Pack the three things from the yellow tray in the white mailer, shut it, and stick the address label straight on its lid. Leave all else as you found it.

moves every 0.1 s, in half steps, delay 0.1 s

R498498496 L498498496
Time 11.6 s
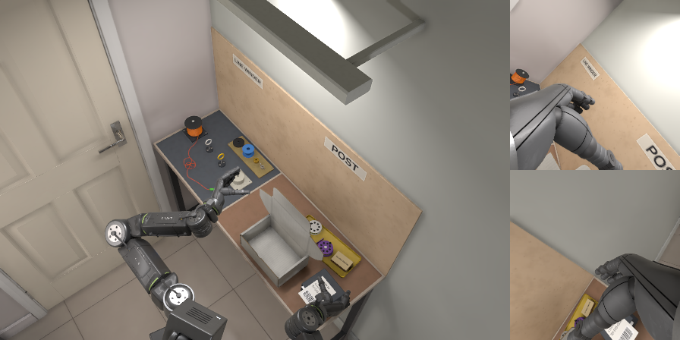C554 R557829377513534593586544473081t513490603i518589604m503590605r489590602l476588586e548807271 L488810461594499535535498406081t513510603i518411604m503411605r489410602l476412586e388841429

hold
Li501500500r500509501l500502501
Lm501500500r500536496l502520506
Li502500500m502500500r502554473l505545497
Lr502544457l506551473
Lr502520462l503532461
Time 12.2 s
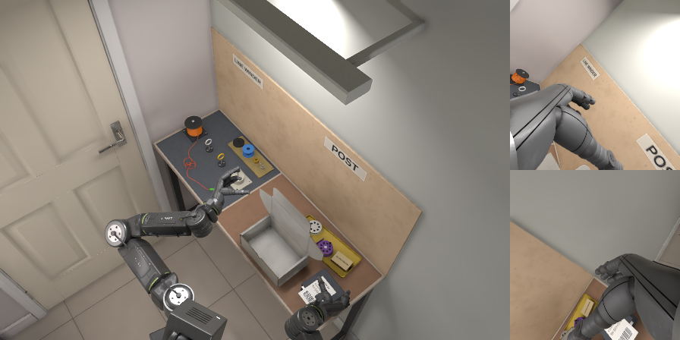C554 R557829377513534593586544473081t513490603i518589604m503590605r489590602l476588586e547807271 L488810461594499535535498406081t513510603i519411604m505411605r490457588l479446589e388841429

Ll502511471
Ll501501488
Lr500500496l501500495
Lr500499497l500499497
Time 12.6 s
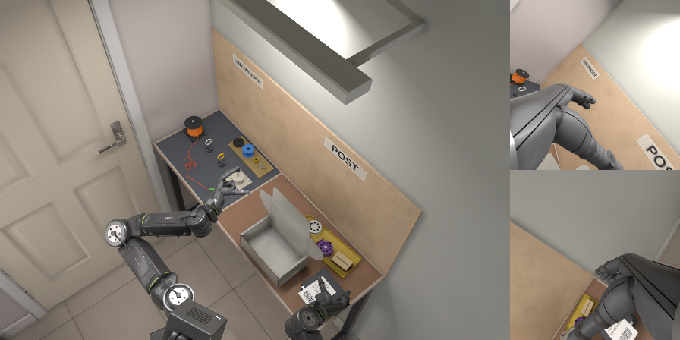C554 R557829377513534593586544473081t513490603i518589604m503590605r489590602l476588586e547807271 L488810461594499535535498406081t513511603i520411604m505411605r491467559l482468553e388841429

Ri501500500r500491501l500498501 Ll500499497
Rm501500500r500464495l502480506 Lr500500499l500500499
Ri502500500m502500500r502446473l505455497
Rr502457456l506449473
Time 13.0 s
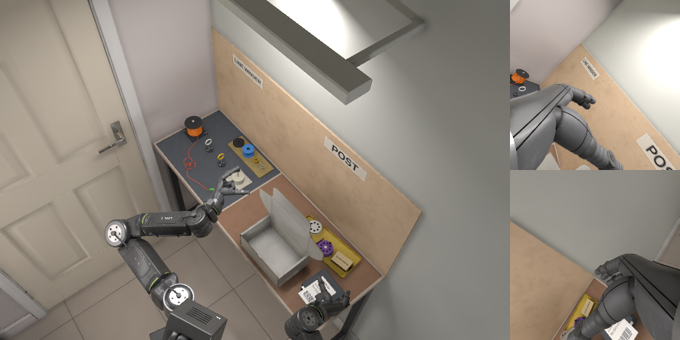C554 R557829377513534593586544473081t513490603i518589604m504590605r489576603l477582588e547807271 L488810461594499535535498406081t513511603i520411604m505411605r492466556l482467550e388841429

Rl503468461
Rl502489471
Rl501499488
Rr500500496l501500495
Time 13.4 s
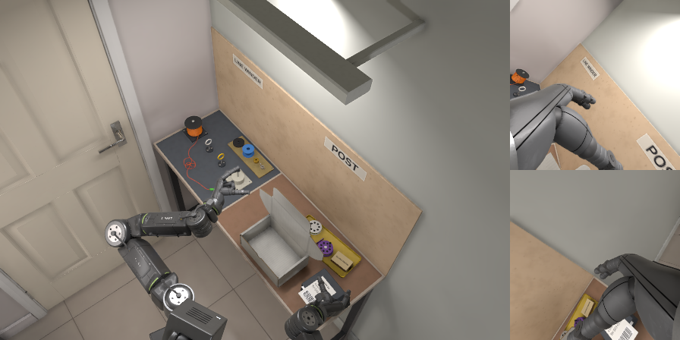C554 R557829377513534593586544473081t513489603i520589604m505590605r491533560l482532554e547807271 L488810461594499535535498406081t513511603i520411604m505411605r492466556l482467550e388841429

R499496498r500500498l500500498 L498496496
R499490498r500500498l500500498e501492502 L498488496e501490502
R498478496r500500499l500500499e500480500 L498478496e501480502
R500466496e500466500 L500464496e501466502
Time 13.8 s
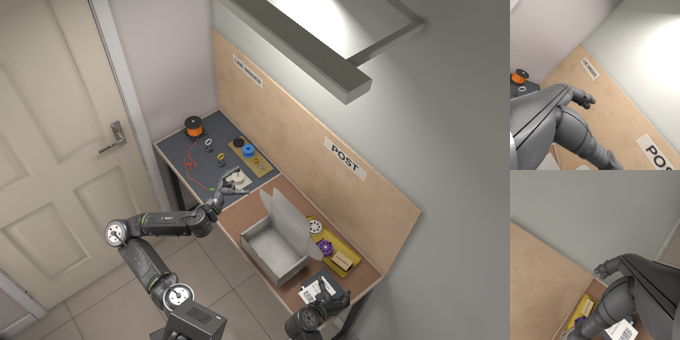C554 R557828377513534593586544473081t513489603i520589604m505590605r491533557l482532551e547806271 L488809461594499535535498406081t513511603i520411604m505411605r492466556l482467550e388840429

R500454496e500456500 L500452496e501454502
R498442496e500448500 L500440496e504448503
R498434496e498442501 L499434498e505446504
R498432496e498440501 L499432498e505444504
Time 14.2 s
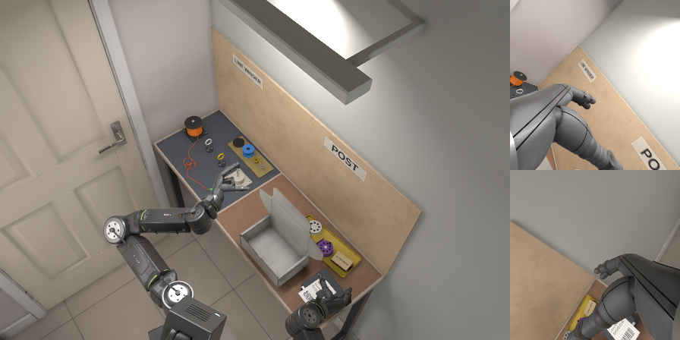C554 R557821377513534593586544473081t513489603i520589604m505590605r491533556l482532551e547798271 L488802461594499535535498406081t513511603i520411604m505411605r492466556l482467550e389833430

R499436498e500442500 L498436496e504444503
R499440498e500444500 L498438496e501444502
R498444496e500446500 L498444496e500446500
R498446496e500446500 L498446496e500446500
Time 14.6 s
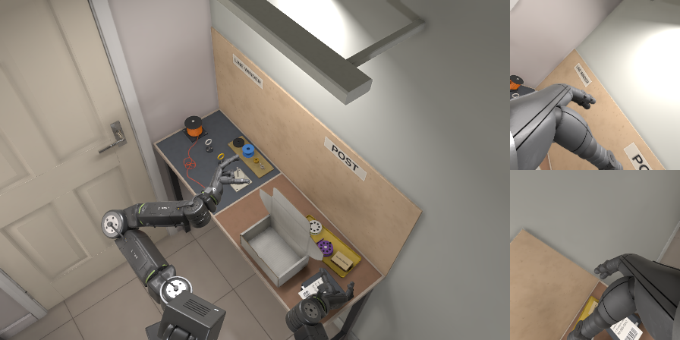C554 R557811377513534593586544473081t513489603i520589604m505590605r491533556l482532551e547789271 L488792461594499535535498406081t513511603i520411604m505411605r492466556l482467550e389824430

R500444496e500446500 L498444496e500446500
R500444496e500446500 L498442496e501446502
R500444496e500446500 L498442496e501446502
R498446496e501446502 L498444496e500446500
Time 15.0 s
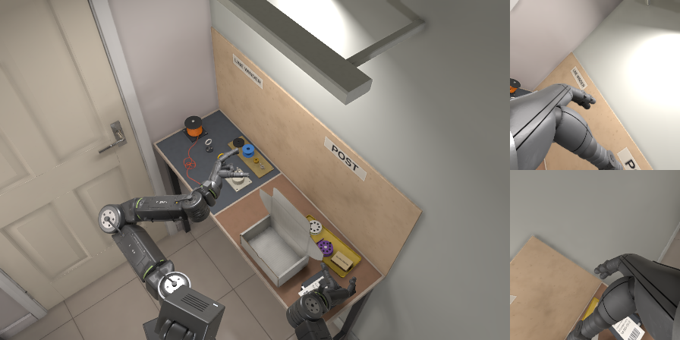C554 R557803377513534593586544473081t513489603i520589604m505590605r491533556l482532551e547783271 L488785461594499535535498406081t513511603i520411604m505411605r492466556l482467550e389818430

R498446496e501446502 L498446496e500444500
R498444496e501444502 L498444496e500444500
R498444496e501444502 L498444496e500442500
R498442496e501444502 L498440496e500442500
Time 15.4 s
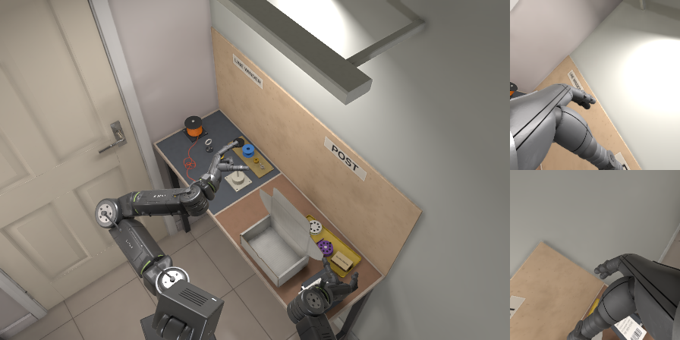C554 R557795377513534593586544473081t513489603i520589604m505590605r491533556l482532551e547774271 L488776461594499535535498406081t513511603i520411604m505411605r492466556l482467550e389809430

R498442496e501444502 L498440496e501442502
R498440496e501442502 L498440496e501442502
R498438496e500440500 L500438496e501440502
R498438496e500440500 L500438496e501440502
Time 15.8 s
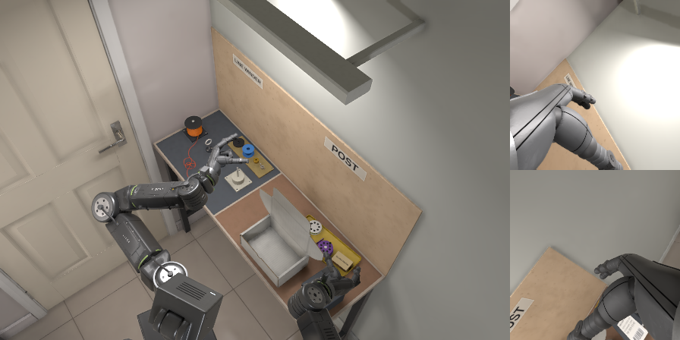C554 R557785377513534593586544473081t513489603i520589604m505590605r491533556l482532551e547763271 L488766461594499535535498406081t513511603i520411604m505411605r492466556l482467550e389798430

R498440496e500442500 L500440496e500440500
R500442496e500444500 L498440496e500444500
R500444496e501446502 L498444496e500444500
R500446496e501446502 L498446496e499444498
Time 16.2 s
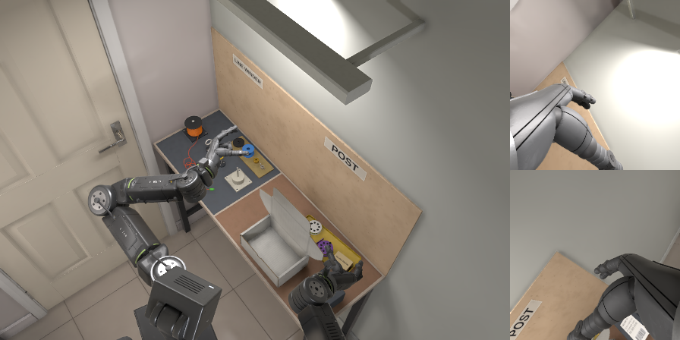C554 R557776377513534593586544473081t513489603i520589604m505590605r491533556l482532551e547754271 L488757461594499535535498406081t513511603i520411604m505411605r492466556l482467550e389789430

R498450496e503446501 L498450496e496444497
R498460496e504452503 L498458496e495448496
R498472496e503466501 L498470496e496462497
hold
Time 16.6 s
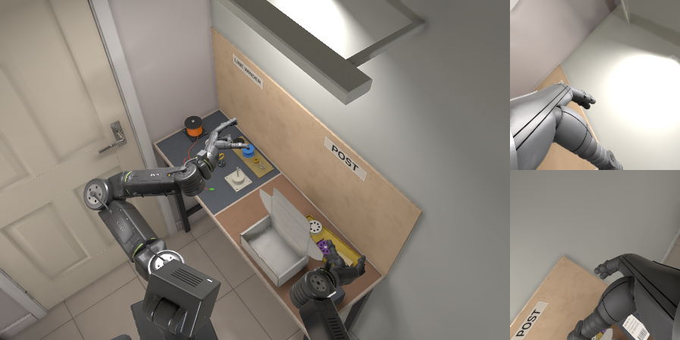C554 R557769377513534593586544473081t513489603i520589604m505590605r491533556l482532551e548746271 L488750461594499535535498406081t513511603i520411604m505411605r492466556l482467550e388781429

hold
hold
hold
hold
